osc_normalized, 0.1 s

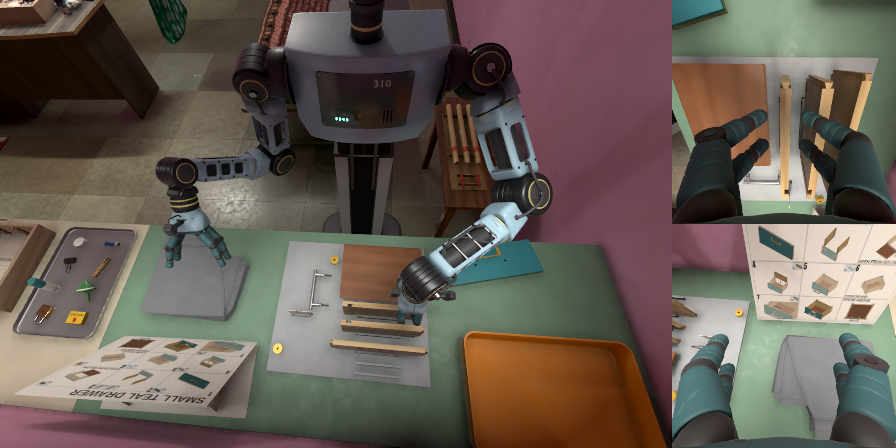R 411 -401 260, 64 6 -77, 9 -100 0, 112, tips 19 -66 131, 19 66 131, -19 66 131, -19 -66 131. L 466 129 151, -1 0 -100, 100 -2 -1, 34, tips 19 25 131, 19 -25 131, -19 -25 131, -19 25 131. Base. Camera 660 11 947, -47 -9 -88, -8 99 -6

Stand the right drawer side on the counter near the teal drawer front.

[0.000, 0.000, 0.000, 0.000, 0.000, 0.000, -1.00, 0.000, 0.000, 0.000, 0.000, 0.000, 0.000, 0.000, 0.000, 0.000, 0.000, 0.000, 0.000, 0.002, 0.002, -0.053, 0.000, 0.000, 0.000, 0.39, 0.000, 0.000, 0.000, 0.000, 0.000, 0.000, 0.000, 0.000, 0.000, 0.000, 0.000, 0.000, 0.000, 0.000, 0.000]
